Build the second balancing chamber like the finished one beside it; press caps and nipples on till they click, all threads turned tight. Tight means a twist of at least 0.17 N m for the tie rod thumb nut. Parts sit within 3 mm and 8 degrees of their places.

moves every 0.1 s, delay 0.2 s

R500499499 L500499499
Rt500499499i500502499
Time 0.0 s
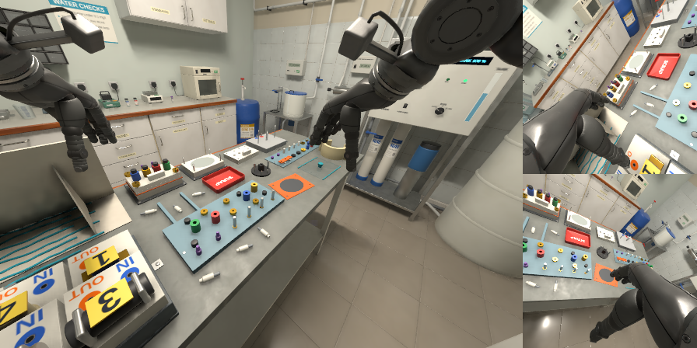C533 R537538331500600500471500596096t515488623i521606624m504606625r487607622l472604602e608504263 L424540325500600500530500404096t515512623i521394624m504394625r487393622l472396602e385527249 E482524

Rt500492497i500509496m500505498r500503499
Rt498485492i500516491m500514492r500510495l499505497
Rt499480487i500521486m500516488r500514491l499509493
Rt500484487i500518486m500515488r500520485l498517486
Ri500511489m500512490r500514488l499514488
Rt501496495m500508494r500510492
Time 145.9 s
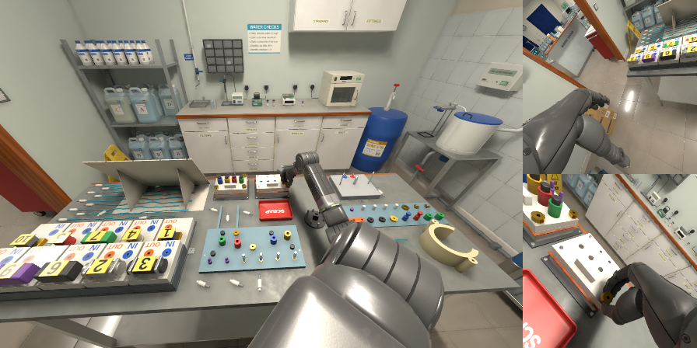C538 R531643414500600499475501597015t513532624i523563625m506561624r490540561l479540555e560619321 L361540177500600500574500433096t515512623i521394624m504394625r487393622l472396602e416545121 E452538

R498499502500559499500
R498499502500559499500r500501498l500501498
R498498502500559499500
R499498502500559499500
R499498502500557499500r499501499l500501499
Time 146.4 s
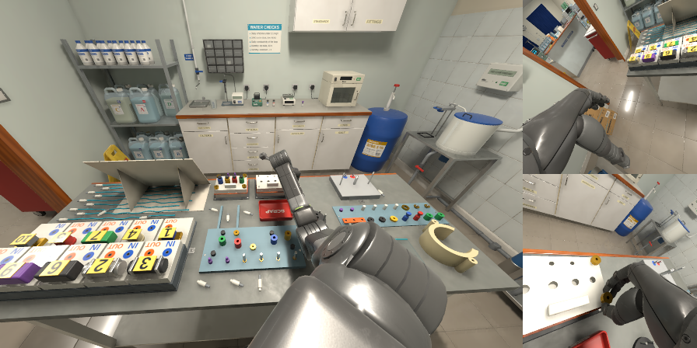C538 R531643414499600500571501571014t513532624i523562625m506561624r490541558l479540552e537621326 L361540177500600500574500433096t515512623i521394624m504394625r487393622l472396602e416545121 E452538

R499498502500552499500
R500498502500546499500
R500498502499531499500e482461523
R500498502499513499500
hold
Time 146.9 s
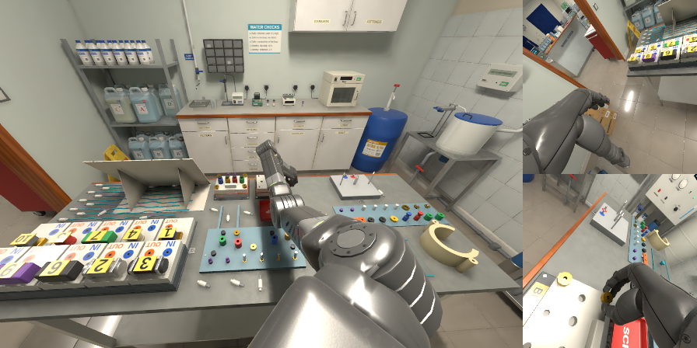C538 R532643414499600500599501483014t513532623i523563625m506561624r490542556l478542551e519603340 L361540177500600500574500433096t515512623i521394624m504394625r487393622l472396602e417545121 E452538

R500498501500501500500
Rt506511497i499493498r500501500
R500498502500498500500t503507499i499496499m500497499
R500498502500492500500t500501500i500499500m500499500r500499500
R500499502501481500500t499499500i500501500m500501500r500499500
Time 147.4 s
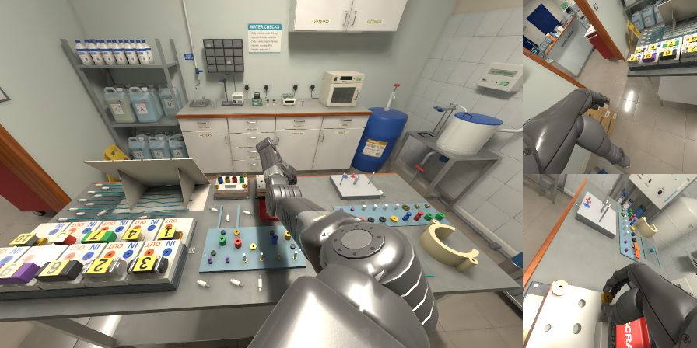C538 R531643414500600500596500472014t514533623i523563625m506561624r490542556l478542551e516598343 L361540177500600500574500433096t515512623i521394624m504394625r487393622l472396602e416545121 E452538

R500499502501465500500i500501500m500502500
R500499501500452500500t500499500i500502500m500502500
R500499501500445499500
R500500501500444500500i500501500
R500500500500445500500t500500499
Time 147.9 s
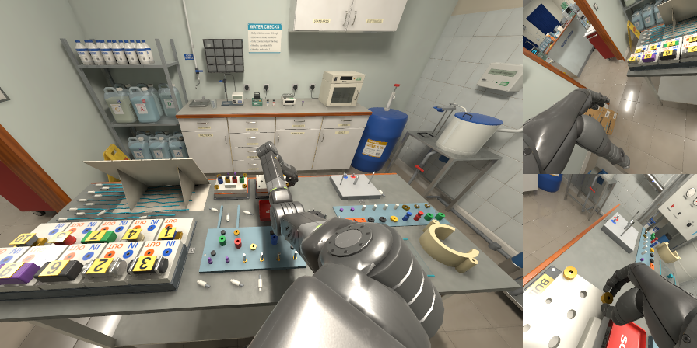C538 R531643414499600500598501518019t513530624i523565625m506564625r490542556l478542551e521612334 L361540177500600500574500433096t515512623i521394624m504394625r487393622l472396602e416545121 E452538

R501499500500444500500t500500499e546516479
R501499500500445500500
R501499501500445500500m500500499
R500500501500444501500
R500500501500444501500
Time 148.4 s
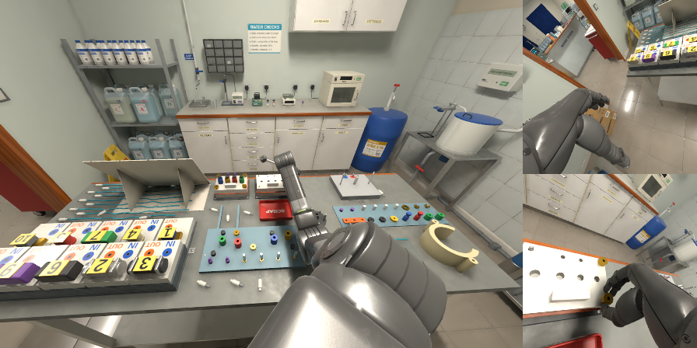C538 R531643414500600500537500593021t513529623i523566625m506564625r490542556l478542551e542624321 L361540177500600500574500433096t515512623i521394624m504394625r487393622l472396602e416545121 E452538

R500500501500445501500
R501500502500444501500
R501499502499445501500e514470526
R500499502499445501500t501497501i500496500m500499501r500498510l501497509
R499499502500445501500m500498501
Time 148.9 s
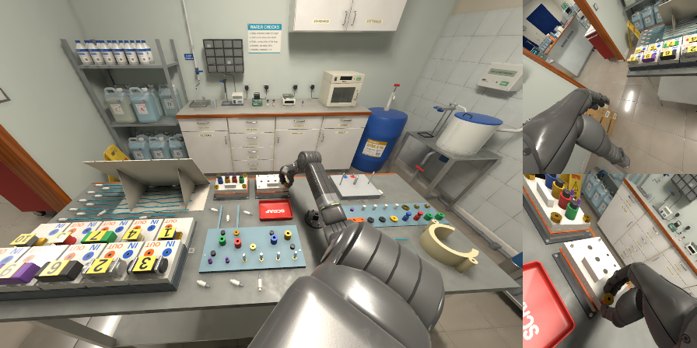C538 R531643414501600500442500581021t514529623i523566625m506564624r490542556l478542551e561616323 L361540177500600500574500433096t515512623i521394624m504394625r487393622l472396602e416545121 E452538

R500499501500456501500m500497501
R500499501500493500500t501504500m500501500
R500500500500530500500t501510498i500497499m500498499r500501499l500501499
R500500498500551500500t500501500i501499500m500499500r500501500l500501500e511538464
R500499498500557500500t501504499i500498499m500498500
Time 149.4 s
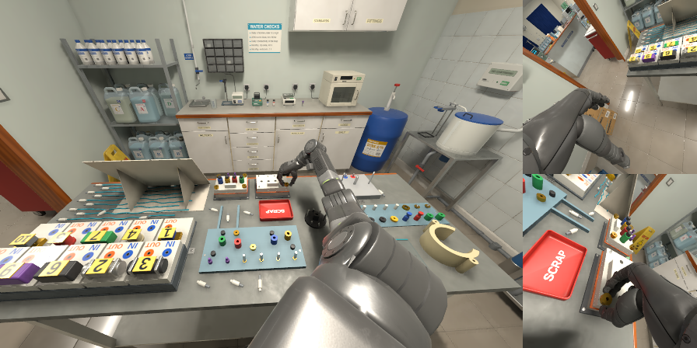C538 R531643414500600500403500524020t515527624i523562625m506562625r490540566l479539559e560602336 L361540177500600500574500433096t515512623i521394624m504394625r487393622l472396602e416545120 E452538

R499499500500558500500t503508498i499495498m500496499r500500498l500500498e491532471
R499499501501559500500t502513497i499493498m500494498r500500497
R499499502501559500500l501500497
R499499502500558500500i499493498m500494497r500500497l501501498
R499499501500558499500t501512497m500494498r500500497l501501498
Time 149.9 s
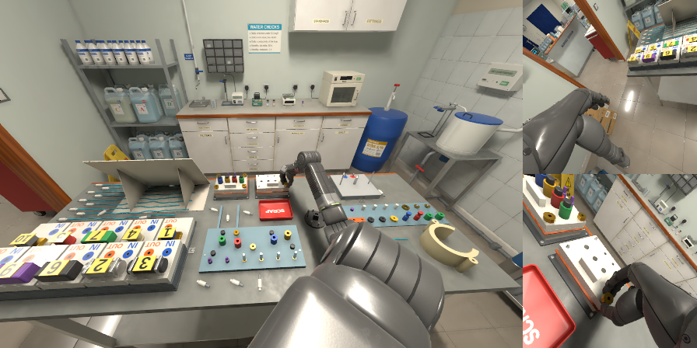C538 R531643414500600499465501594015t515531624i524561625m506561625r490541564l478540557e559619321 L361540177500600500574500433096t515512623i521394624m504394625r487393622l472396602e416545121 E452538

R500499501500558499500l500500498
R500499501500558499500r500500497l500500498
R499499501499558499500
R499499501499557499500t502512496r500501497l500501498
R500499501500557499500
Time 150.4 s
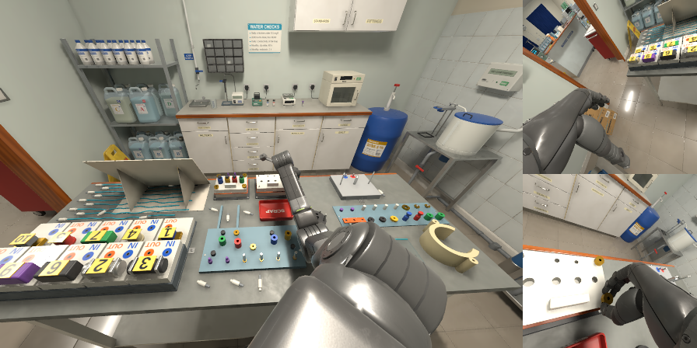C538 R531643414499600500564500577015t514531624i524560625m506561625r490540560l479540554e537622324 L361540177500600500574500433096t515512623i521394624m504394625r487393622l472396602e416545121 E452538

R500499500500553499500
R500499500500548500500m499493497r500501499l500501498
R500499500499531500500t501507498i499496499m500496498l500500499e482464522
R499499500499497500500t500501500i500499500m500499500r500500501l500500501
R499499500500468500500t500499500i500501500m500501500r500499501
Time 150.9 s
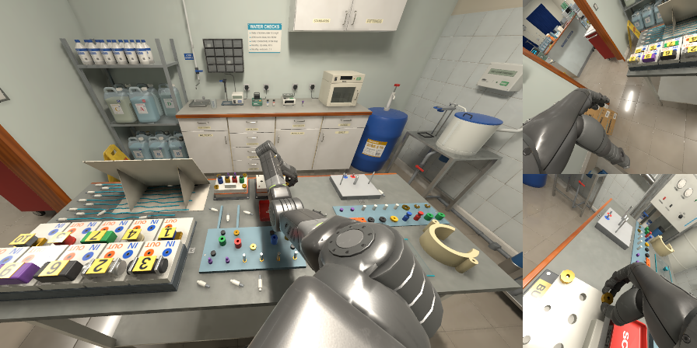C538 R532643414500600500600500490014t514531624i524560625m506561625r490541557l478541552e518605338 L361540177500600500574500433096t515512623i521394624m504394625r487393622l472396602e416545121 E452538

R500499500501452500500t500498500i500501500m500501500l500500501
R500499500500445500500t500498500i500502500m500502500
R500500501500442500500t500497500m501502500
R500501501500442500500t500498500
R501500500500442500500t500499500e547517479
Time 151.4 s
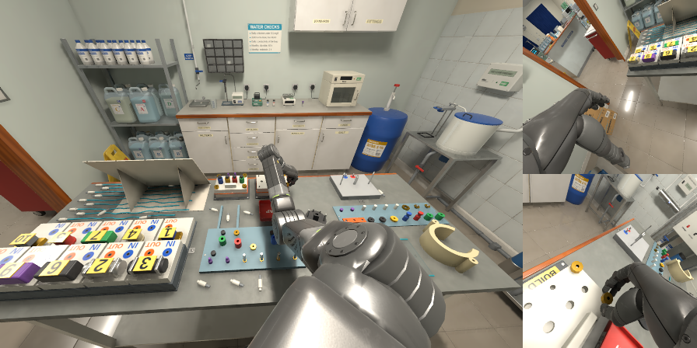C538 R531643414500600500592500539019t514529624i525562625m506564626r490541558l478541553e523617330 L361540177500600500574500433096t515512623i521394624m504394625r487393622l472396602e416545121 E452538

R501499500500443500500t500501500
R501500501500442501500i500502500m500501500l501499501
R500500501499442501500t500500501r500499503l501498503
R500500501500442501500i499502500m499501500r500498503l500500503
R500500501500442501500r500498503l500500503
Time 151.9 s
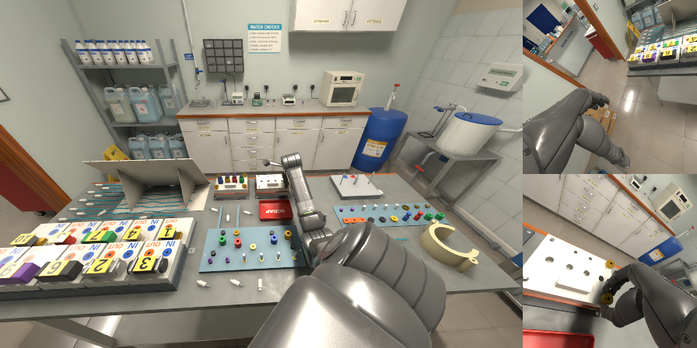C538 R531643414501600500513500599021t514528624i525563625m507565626r490541558l478541553e545624320 L361540177500600500574500433096t515512623i521394624m504394625r487393622l472396602e416546121 E452538

R501500501499443501500t501500500i499501500r500500502l500500503
R501500502499443501500t501503500i500498500m500497500r500501505l501499504e511467530
R500499502500444501500t501504499i500499499m500498499
R499500501500446501500t501508498i500497499m500496498r500501502l501499501
R500499501500473501500t501513497i499495499m500495498r500501498l500500497
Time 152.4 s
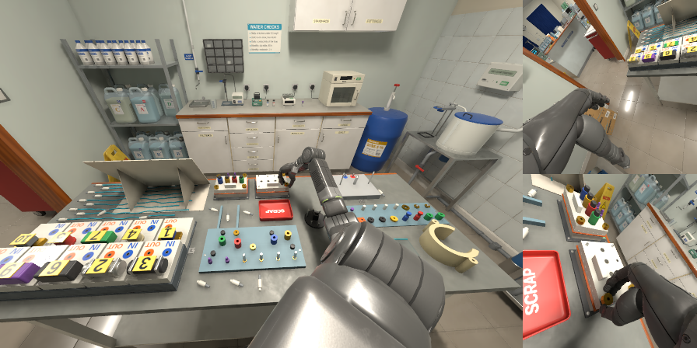C538 R531643414501600500420501561022t515528625i524565625m506566626r490539563l478540558e560612328 L361540177500600500574500433096t515512623i521394624m504394625r487393622l472396602e416545121 E452538

R500499501500514501500t500515496i499494499m500495498r500500497l501500497
R499499500500544500500r500500497
R499499500500555500500t500515496m500497499r500500497l501501498e504538464
R499499501500559500500i499496499m500496499l500500498
R499499501500559500500t503514496i499495499r500500497l500500498e483529475
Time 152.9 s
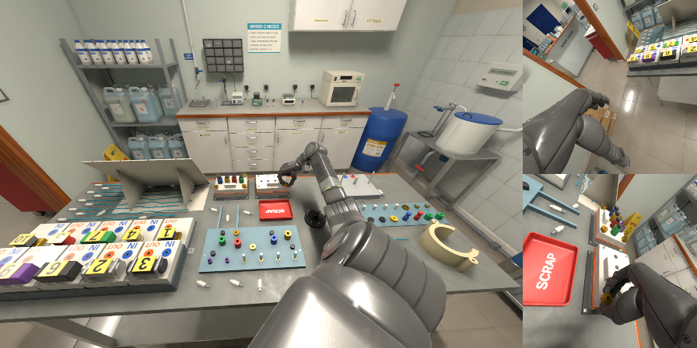C538 R531643414500600500411500546015t516531624i523561625m506561624r490540563l479539557e561608331 L361540177500600500574500433096t515512623i521394624m504394625r487393622l472396602e416545121 E452538

R499499502500559500500m500495498r500500497l500500498
R499499502500559500500l500501498
R499499502501559500500
R499499501501561499500r499501498l500501498
R499499501500561499500
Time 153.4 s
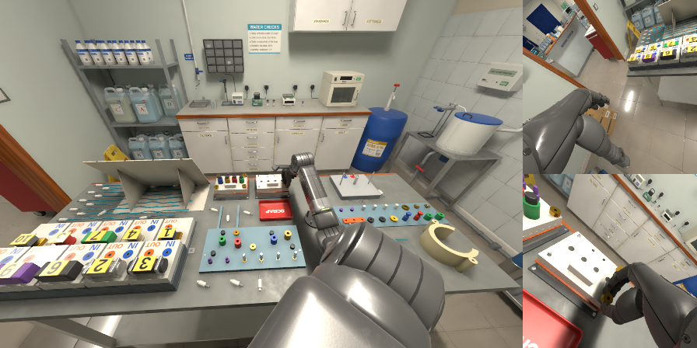C538 R531643414500600499494501600015t515532624i523561625m506561624r491540559l479540553e552622320 L361540177500600500574500433096t515512623i521394624m504394625r487393622l472396602e416546121 E452538

R499499502500560499500
R499499502500560499500t504513496i499494498r500501499l500501499
R500499501500559499500
R500499501500557499500
R500499501500552499500t504513496r500502499
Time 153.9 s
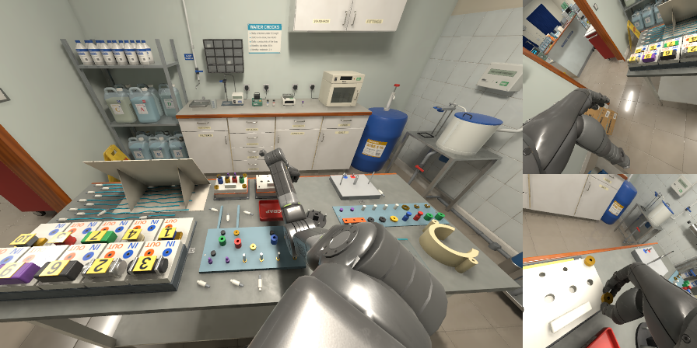C538 R531643414499600499584501554015t515532624i523561625m506562624r490541557l478541551e528619328 L361540177500600500574500433096t515512623i521394624m504394625r487393622l472396602e416546121 E452538

R500498501500547499500
R500498501500531499500
R500498501500514499500
hold
hold
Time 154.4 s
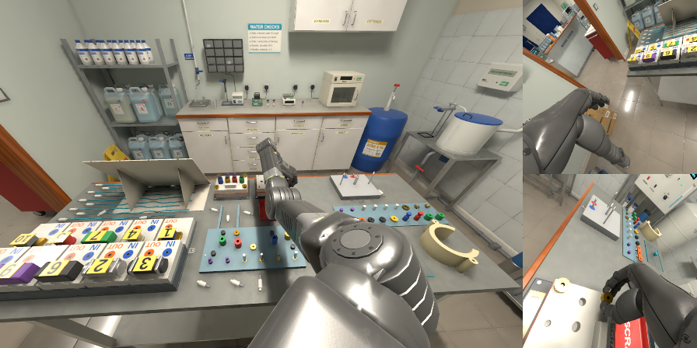C538 R531643414499600499597500475015t516532624i523562625m506562624r490543555l478542551e516599342 L361540177500600500574500433096t515512623i521394624m504394625r487393622l472396602e416546121 E452538

hold
R500499501501482500500t502508498i499496499m500496499
R500499501501463500500t500501500i500499500m500499500
R500499501501452500500t500499500i500501500m500501500e521549467
R500499501500447500500t500499500i500502500m500502500
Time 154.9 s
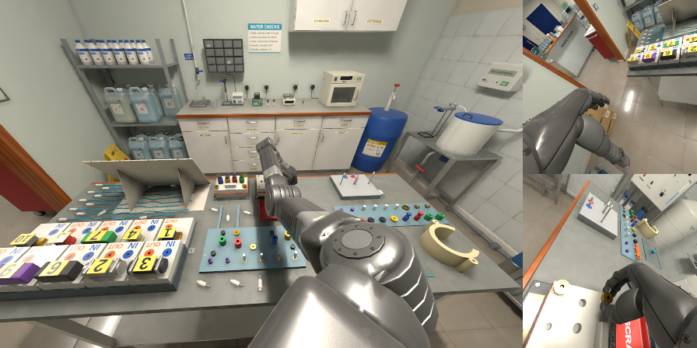C538 R531643414499600499598500480015t516532624i523562625m506562625r490543555l478542551e516601341 L361540177500600500574500433096t515512623i521394624m504394625r487393622l472396602e416545121 E452538

R500500501500443500500t500498500i500502500m500502500
R500500500500442500500i500502500m500502500
R501500500501443500500t500498500e546519477
R501500500501443500500
R501500500500443500500r500498502l500499502
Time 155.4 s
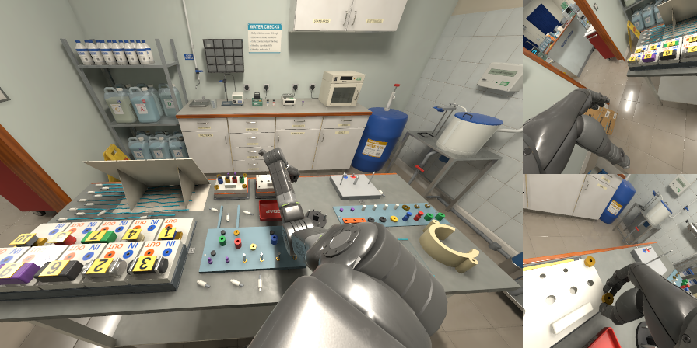C538 R531643414500600499572501569020t516530624i523565625m506565625r490543555l478542551e531621325 L361540177500600500574500433096t515512623i521394624m504394625r487393622l472396602e416546121 E452538

R501500501500442501500t499499500i500501500r500499504l500499503
R501500501500443501500r500498507l501498506
R501500501500442501500l500499504
R501500501499442501500r500499503
R501500501499442501500r500500502l500500502e514469527
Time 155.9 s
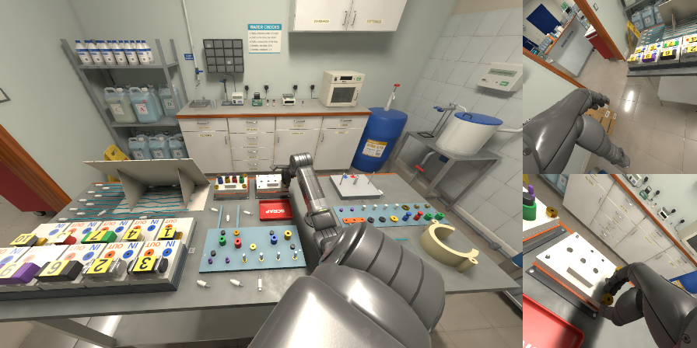C538 R531643414501600500477500597023t515528624i523566625m506566625r490542559l478541554e554621320 L361540177500600500574500433096t515512623i521394624m504394625r487393622l472396602e416546121 E452538

R501500501500444501500t500501500i500495500m500496500r500499504l501499503
R500500502500445501500l501499503
R500499501500463501500m500496500
R500498501500503500500t500505499i500500499m500501500r499500500
R500500500500537500500t500511497i500499499m500499499r500500498l500501498
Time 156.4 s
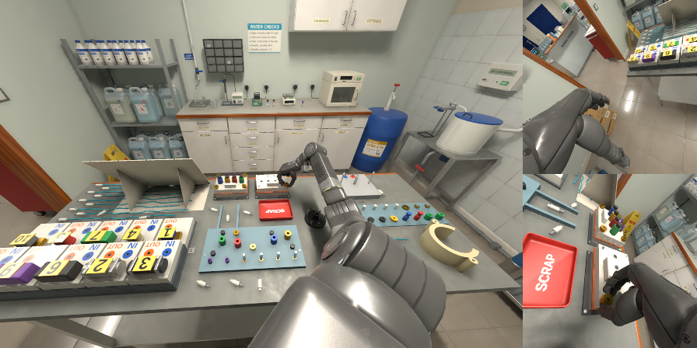C538 R531643414501600500405501530021t516527625i523563625m506563625r490540566l479539559e560604335 L361540177500600500574500433096t515512623i521394624m504394625r487393622l472396602e416546121 E452538

R500500499500553500500t501512497r500500497l501500497e508538464
R500499499500557500500t502512497i500498499m500497499r500500497l501500497
R498499500500559500500t503511497i499496499m500497499r500500497l501501498
R498499501501559500500t503511497i499494498m500496498r500500497l501500498e478526480
R498499501501558500500r500500497l500500498
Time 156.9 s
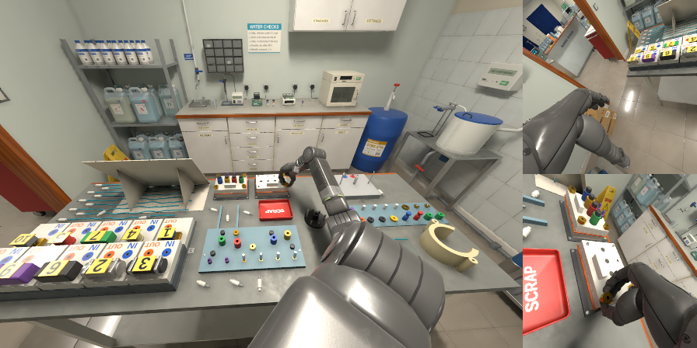C538 R531643414500600499433501574016t513531624i524563625m506562624r490540563l479539557e561614325 L361540177500600500574500433096t515512623i521394624m504394625r487393622l472396602e415546121 E452538

R498499502500558500500t504512497i499493498m500495498r500500497l500500498
R498499502500559500500r500500497l500500498
R499498502500559499500m500496499r500501497l500501498
R499499502500559499500l500501498
R499499502500559499500
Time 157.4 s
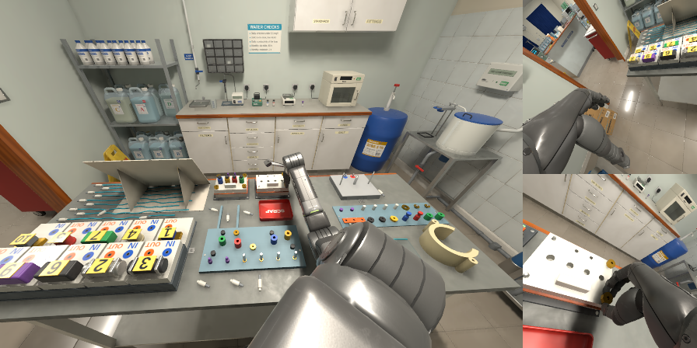C538 R531643414499600499530501595015t513531624i524561624m506561624r490540559l479540554e546623321 L361540177500600500574500433096t515512623i521394624m504394625r487393622l472396602e416546121 E452538

R499498502500559499500
R499498502500557499500t505513496r500501499l500501499
R499498502499553499500
R499498502499548499500
R499498501500526499500t503506499i499497499m500498499
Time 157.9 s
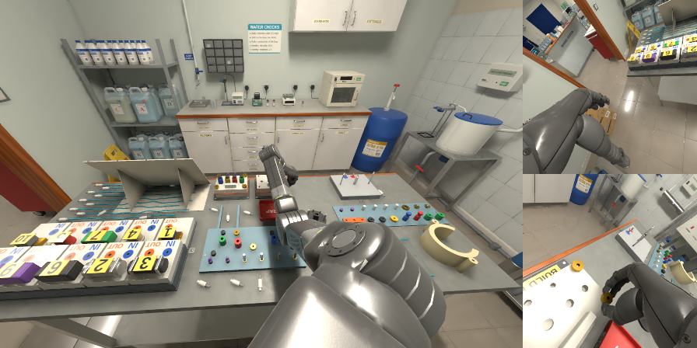C538 R532643414499600500597501522015t513532624i524561625m506561624r490541557l478541552e522613333 L361540177500600500574500433096t515512623i521394624m504394625r487393622l472396602e416546121 E452538

R500498501500491499500t500499500i500499500m500499500r500499501l500499501
R500499501500465500500t500498500i500501500m500500499
R500499501500453500500t500498500m500501500e526541471
R500499501500449500500t500498500i500502500m500502500
R500499501500448500500
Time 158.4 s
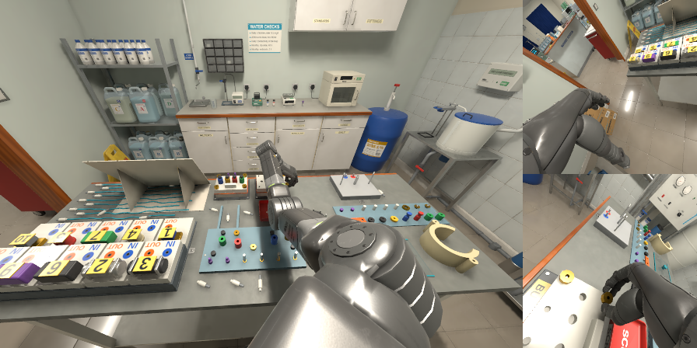C538 R531643414499600500600501504017t513530624i524562625m506563625r491541557l478541552e519609336 L361540177500600500574500433096t515512623i521394624m504394625r487393622l472396602e416546121 E452538

R500500501500448500500i500501500
R501500500500448500500
R501500500500448500500e545509484
R500500500500448500500t500499500r500500501l501500501
R501500501500448501500t501499500i500501500m500501500r500500503l501499503
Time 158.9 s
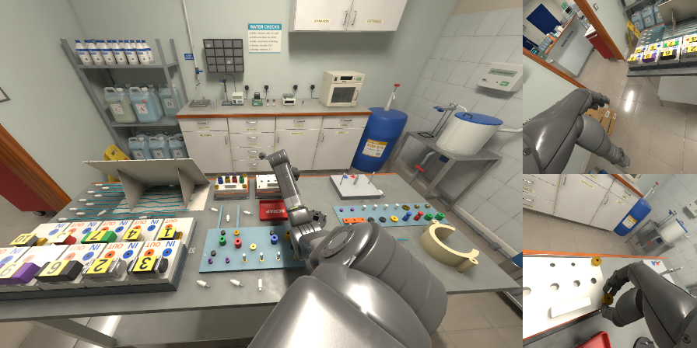C538 R531643414500600499557500582021t513529624i524564625m506565625r491540557l478541552e537623323 L361540177500600500574500433096t515512623i521394624m504394625r487393622l472396602e416546121 E452538

R501500501500449501500r500500503
R501500501500449501500t502503501i500497501m500497501r499500507l500499507
R500500501500449501500t502504501
R501500502500461501500t501504500m500496500
R501500502500498501500i499500499m500500499r500500501l501500500
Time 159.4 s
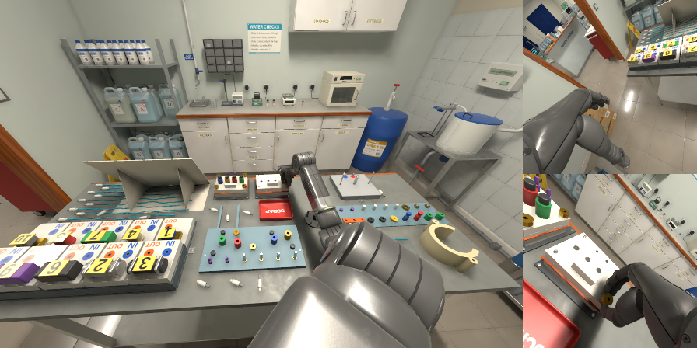C538 R531643414501600500466500594022t514528624i524565625m506565625r490540562l479540556e558619321 L361540177500600500574500433096t515512623i521394624m504394625r487393622l472396602e416546121 E452538

R500501501499533500500t500509497i499498498m500498498r500500498l501500498
R499501501499550500500t500512496i499497498m500497498r500500497e475520488
R499500501500552500500t501513496i499496499m500495498r500500497l501500497
R499500502500553500500r500500497
R500500502500554500500t502512497i499494499m499493498r500500497l501500498
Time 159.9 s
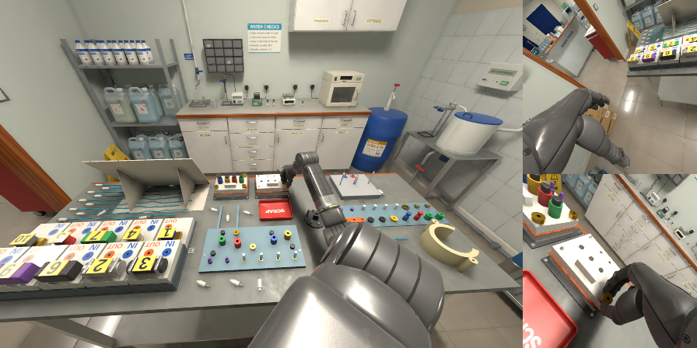C538 R531643414500600500474500596016t515531624i523561625m506563625r490540564l479539558e557620321 L361540177500600500574500433096t515512623i521394624m504394625r487393622l472396602e416546121 E452538

R500500502500554500500r500500497l500500498
R500500502499554500500t503513496l500500498
R500500501499553499500r500501497l500500498
R500500501499553499500
R500500501499553499500r500501498l500501498
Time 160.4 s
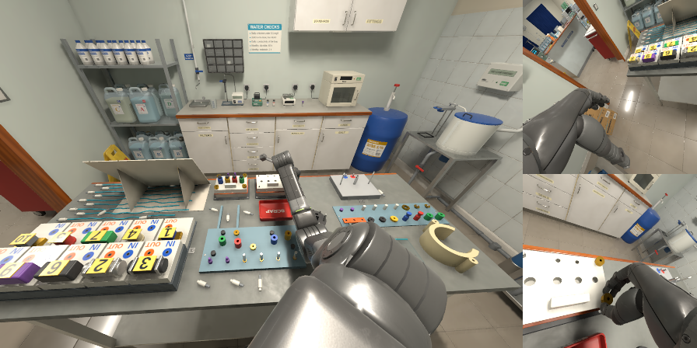C538 R531643414499600500562501578015t515531624i523560625m506562625r490540560l479539555e537623324 L361540177500600500574500433096t515512623i521394624m504394625r487393622l472396602e416546121 E452538

R500499500499553499500
R500499500499551499500
R499499500500546499500r500501499l500501499
R499499500500529499500
R499499500500512500500
